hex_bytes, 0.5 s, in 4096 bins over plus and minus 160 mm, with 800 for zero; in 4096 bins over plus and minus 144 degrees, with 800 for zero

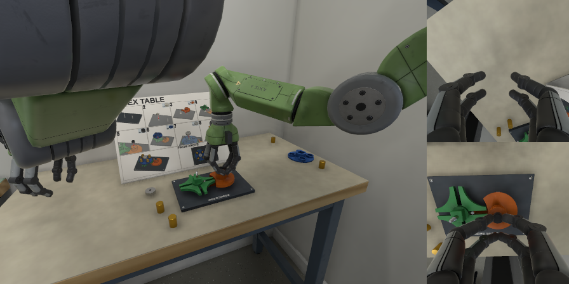R 19 303 535, 0 100 0, 93 0 36, 12, tips 18 -14 146, 18 14 146, -18 5 143, -18 -5 143. L -403 261 410, 0 100 0, 14 0 99, 43, tips 18 30 146, 18 -30 146, -18 -30 146, -18 30 146. Base. Camera 1183, -1 37 93, 100 3 0

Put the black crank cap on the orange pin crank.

7FF80281D808802800FFF7FF7738408008CD86780088184180077F841800800800800800800A6F800800800800800800800800800800800800800800800
